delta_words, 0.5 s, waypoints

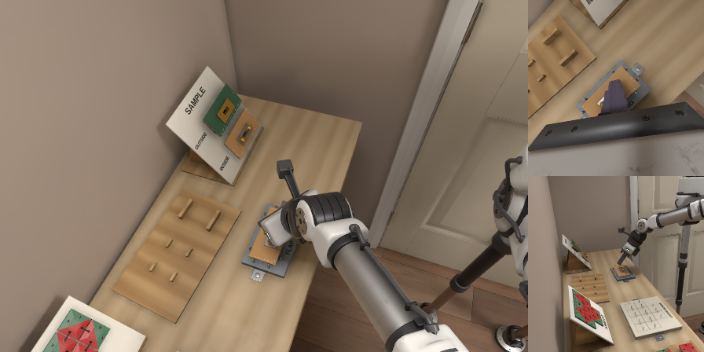R -16 658 370, -32 82 47, 82 -1 57, 0. Camera 715, -5 81 58, 100 6 0

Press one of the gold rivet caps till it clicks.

R down 6
